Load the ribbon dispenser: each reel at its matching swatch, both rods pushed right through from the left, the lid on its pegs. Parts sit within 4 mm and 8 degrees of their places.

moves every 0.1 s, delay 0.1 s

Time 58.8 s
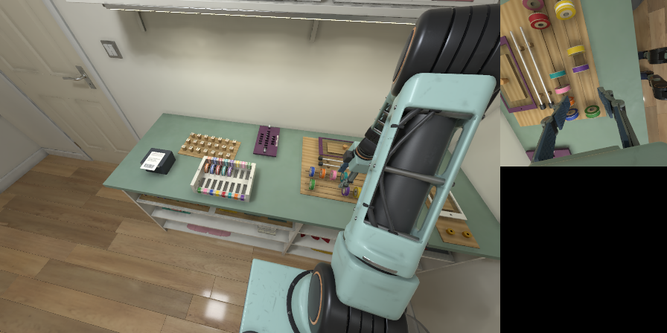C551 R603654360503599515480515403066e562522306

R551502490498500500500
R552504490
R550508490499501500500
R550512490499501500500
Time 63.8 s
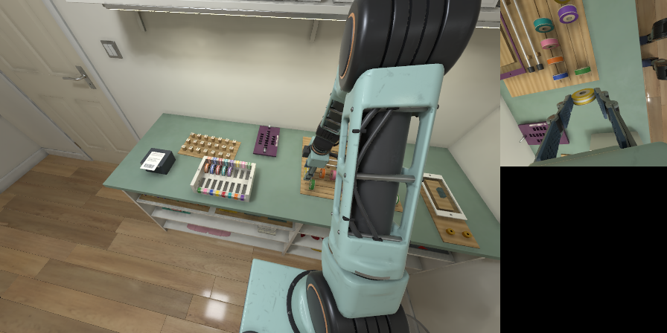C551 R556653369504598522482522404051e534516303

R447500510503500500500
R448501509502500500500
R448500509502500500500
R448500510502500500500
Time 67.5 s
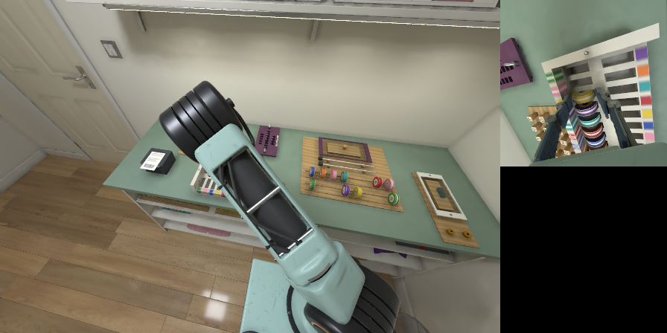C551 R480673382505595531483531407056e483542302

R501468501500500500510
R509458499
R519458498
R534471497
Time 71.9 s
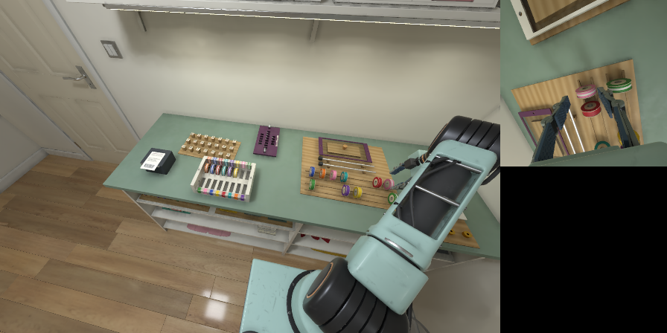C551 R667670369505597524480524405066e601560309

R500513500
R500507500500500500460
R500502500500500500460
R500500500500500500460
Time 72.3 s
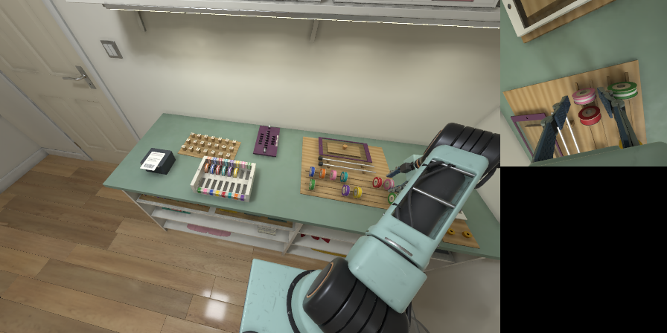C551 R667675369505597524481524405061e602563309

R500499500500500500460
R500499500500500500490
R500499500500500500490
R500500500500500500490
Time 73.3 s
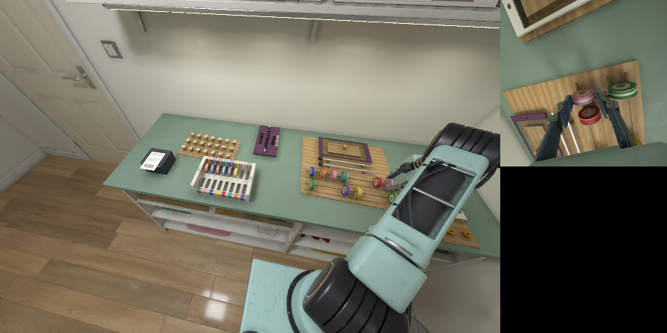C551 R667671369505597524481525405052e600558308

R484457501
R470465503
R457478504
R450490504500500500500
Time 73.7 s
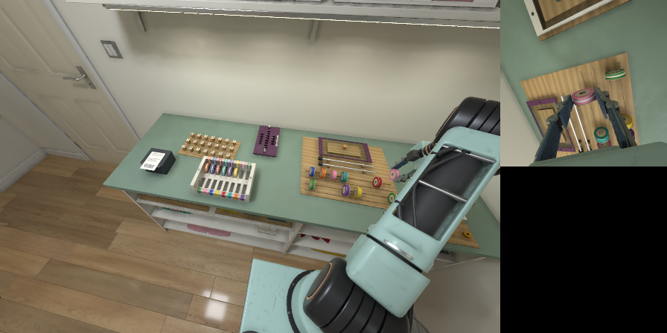C551 R657654370505597524481525405052e591542307

R447497504
R447500504
R448500504500500501500
R449499504
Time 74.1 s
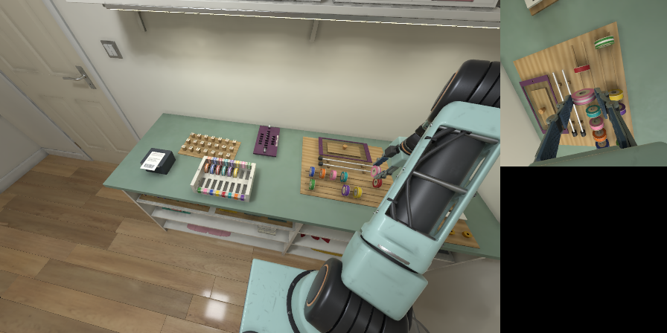C551 R634653371506597525481526405052e578530307

R448499504
R448500504500499500500
R448501503
R448500503501500501500
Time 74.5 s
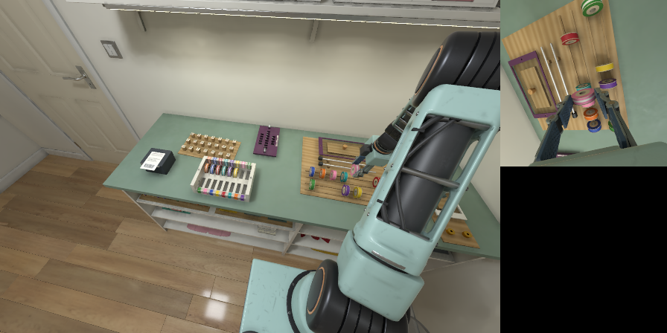C551 R611653373506596526481526405052e565524307

R449500504501500501500
R448500504
R448500504
R448499504500499500500
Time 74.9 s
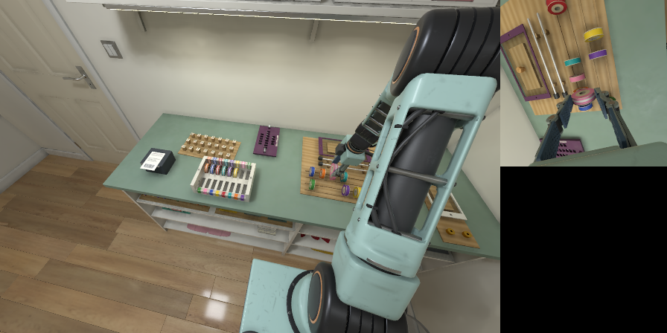C551 R588653374505596527481527406052e553519306

R448500504501499500500
R448500504
R448500504
R448500504
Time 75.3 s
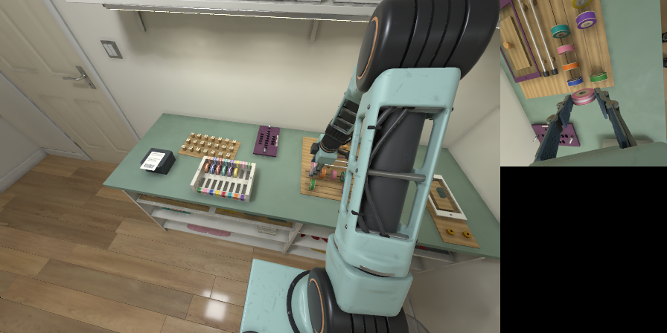C551 R565653375505596528482528406052e539517305

R448500504501499500500
R448500504
R448500504501500500500
R447501504
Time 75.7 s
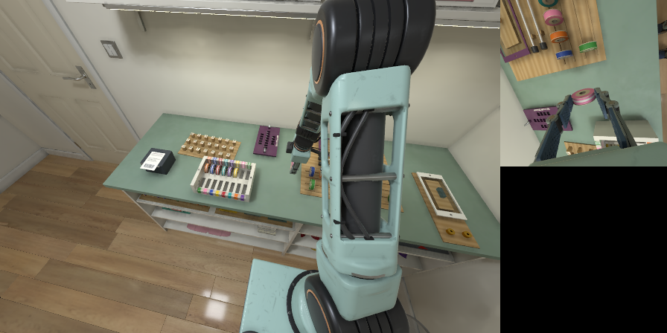C551 R542653377504596529482529406052e524518304

R448501504501500500500
R449500505
R449500505
R448501504501499500500
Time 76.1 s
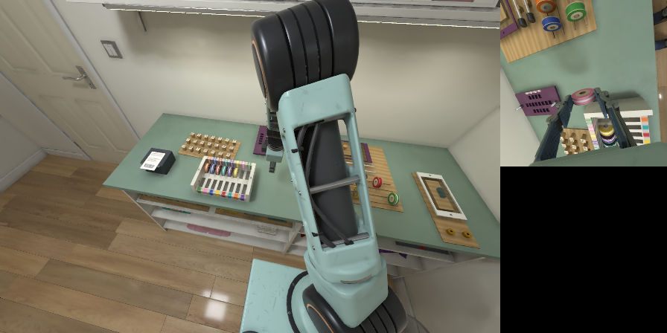C551 R518653378504595529482530406052e507521300

R449501504
R451503503501500500500
R456505503
R466505503
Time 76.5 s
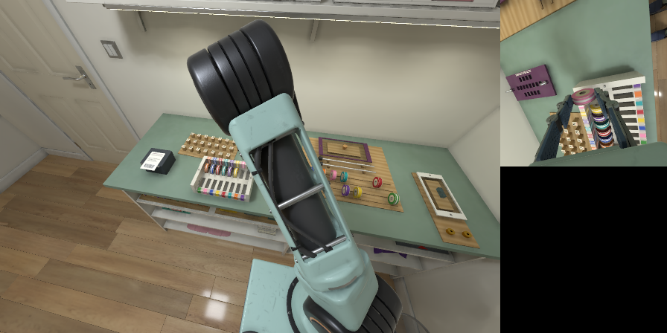C551 R496654379505595530482531406052e493526296

R476503502
R488502501
hold
hold
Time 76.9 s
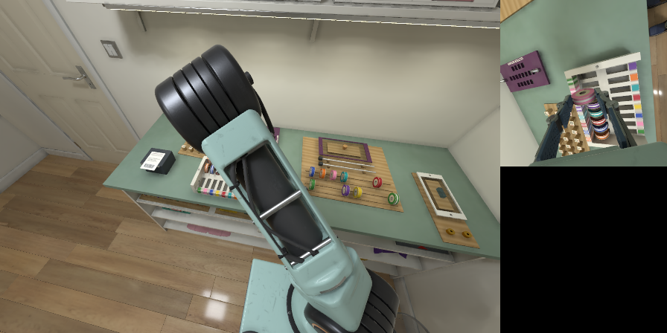C551 R487655380505595531482531407052e489529295

hold
R500508500
R500516501
R500522501
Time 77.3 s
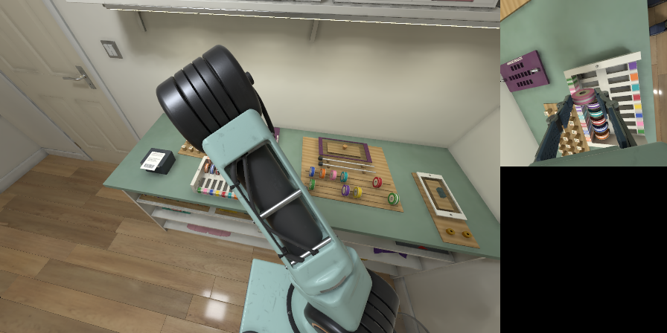C551 R488658380504595530482531406052e488531297

R500524500
R500520500
R500516499
R500512500
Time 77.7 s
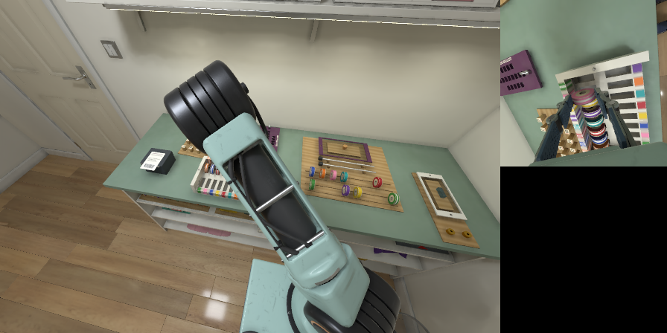C551 R488667380505595531482531407052e487536301

R500510500
R500509501
R500508501
R500506501
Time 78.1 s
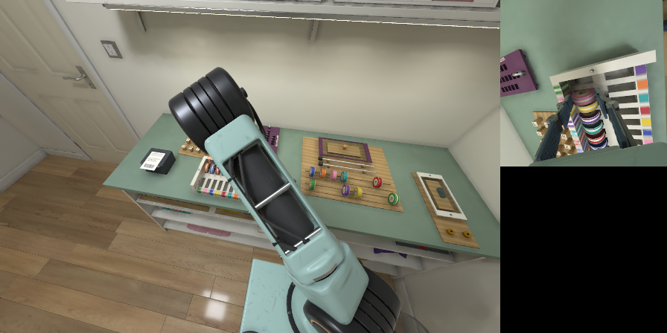C551 R488672381504595531482531407052e487538304

R500504500500499500510
R500501500500499500505
R501500500500500500500
hold
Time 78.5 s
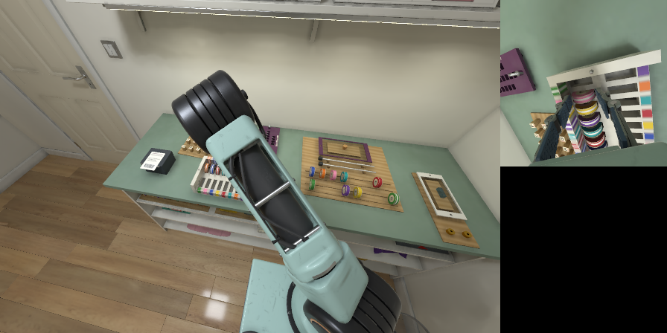C551 R488673381504595531483531406056e487539304

hold
R500499500
hold
hold
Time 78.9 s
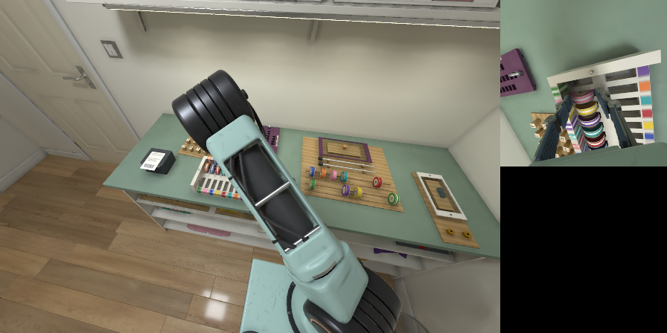C551 R488673381504595531483531406057e487539304

hold
R500484501
R501468501500500500509
R509458498
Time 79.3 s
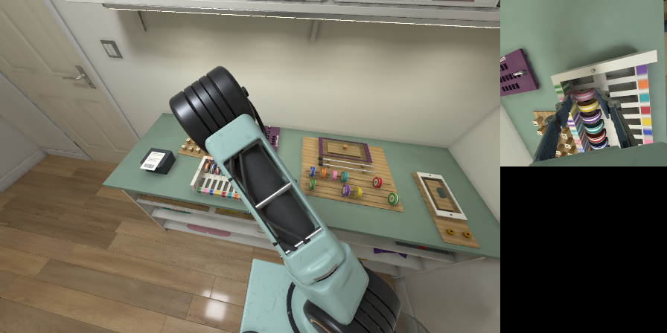C551 R488666381504595531483531406059e488534301

R519458496
R535470494499500500500
R548487491498501500500
R554498490
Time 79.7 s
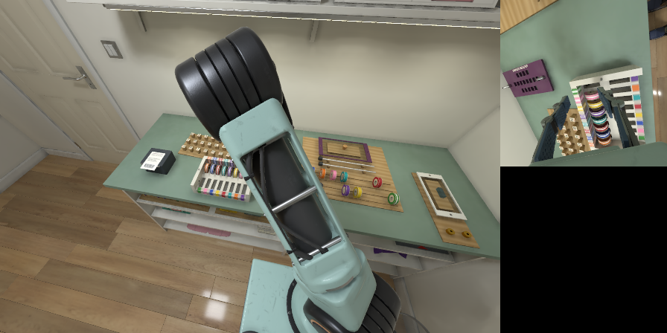C551 R502653378504595530482530406066e499523297

R554500489498500500500
R555501489498500500500
R555501490498500500500
R554501490498500500500
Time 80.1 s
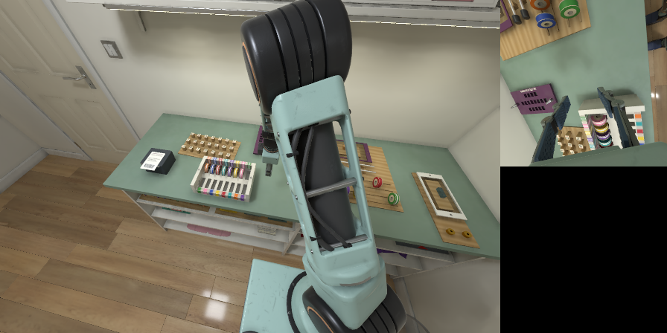C551 R526653374504596528482528406066e515518301

R554500489498501500500
R554500489498501500500
R554500490498501500500
R553501490498500501500
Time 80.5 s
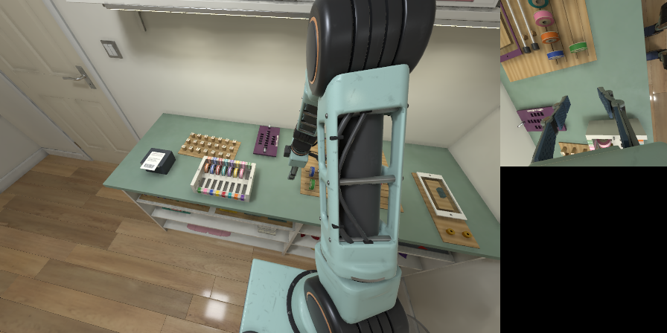C551 R550653370504597525481526405066e531516303

R554501490498500500500
R555501490498501500500
R553501490498501500500
R554501490498501500500
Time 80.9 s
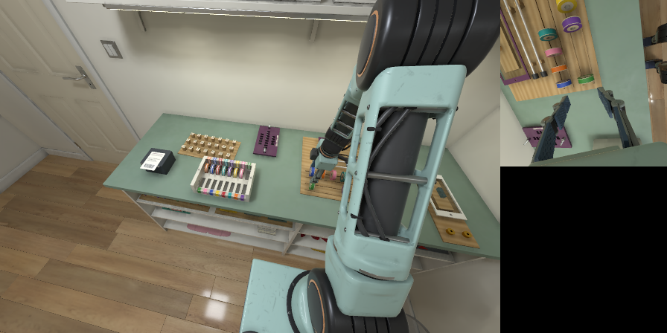C551 R575654366504597523481523405066e546516303

R554501490498500500500
R554500489498500500500
R554500490498501500500
R554501490498501500500
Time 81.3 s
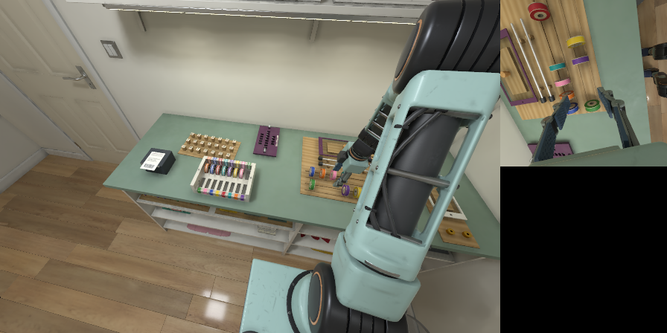C551 R598654362503598519480520404066e559519304

R555501490
R554501490499500500500
R554501490498500500500
R555502490
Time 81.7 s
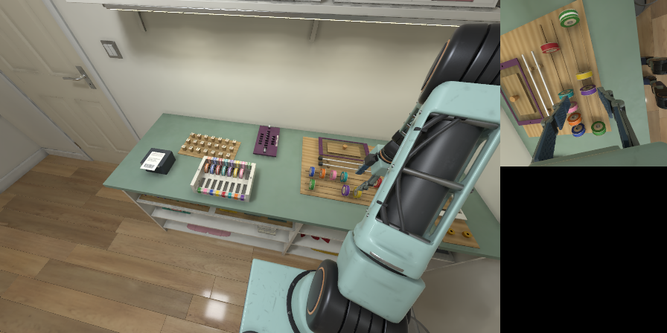C551 R623654357503599517480517403066e572525305

R554503490499501500500
R554506489499501500500
R553511490
R550516491499500499500
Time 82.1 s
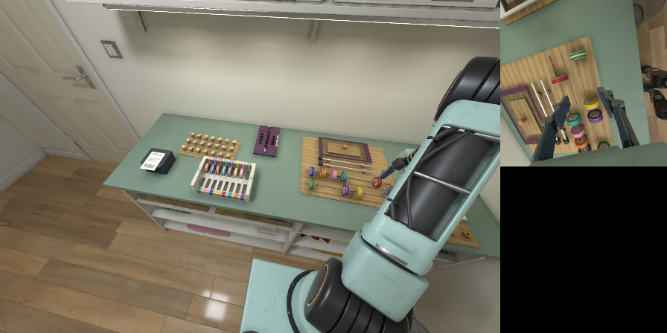C551 R646657353502599515479515403066e586535306

R544518492
R535517494
R524513495500501499500
R512507498
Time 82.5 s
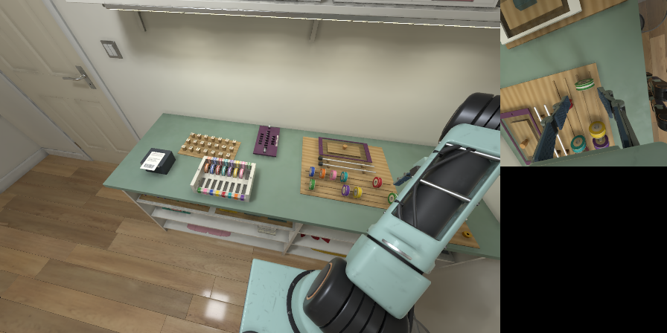C551 R662664350502599514479514403066e596547306

hold
hold
hold
hold
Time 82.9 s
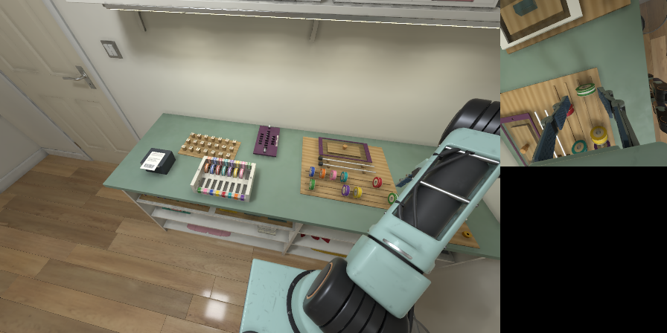C551 R663665350503599514479514403066e597547306

R500509500500499500500
R501519499
R501523499
R500519500
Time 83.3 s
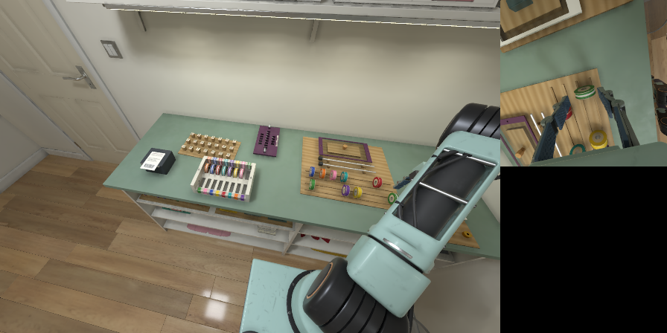C551 R663671350503599513480514403066e599551307

R500513500
R501507500500500500460
R500502500500500500460
R499500500500500500460
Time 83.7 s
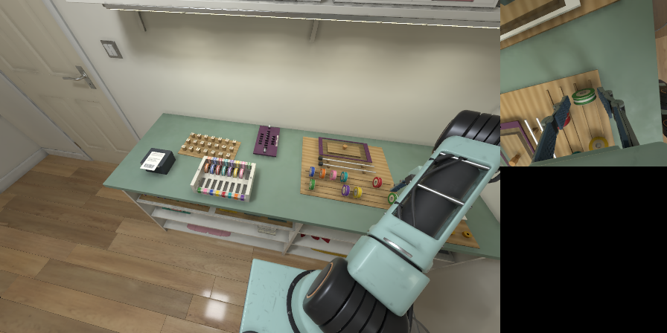C551 R663675350503599513480514403056e600554307

R500499500500500500460
R500500500500500500490
R500500500500500500490
R500500500500500500490
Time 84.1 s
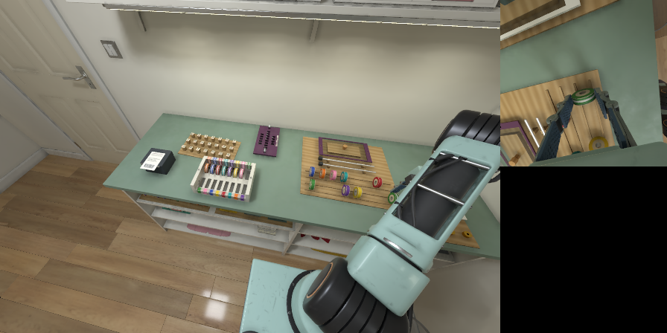C551 R663675350503599514480514403051e600554307

hold
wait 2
R500485500
R499469500
R493457501
